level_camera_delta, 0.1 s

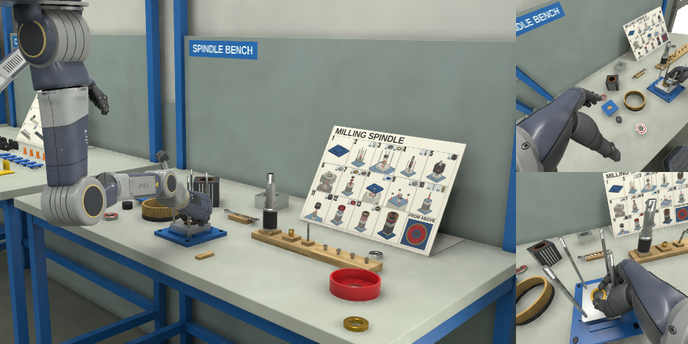R -171 478 1559, -24 70 67, 94 0 34, 8, tips 15 30 124, 16 62 125, 7 45 64, -10 43 57, -21 41 52. L -506 229 1797, 18 94 -29, -86 0 -52, 96, tips 15 12 123, 21 -106 124, 4 -106 125, -13 -107 122, -28 -104 102. Base. Camera 1382, 0 22 98, 100 -1 0

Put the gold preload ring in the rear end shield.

R501501499499500500492t501506499i501494498m500500500r500500500l500500500 L500500500500500500500 B500500500
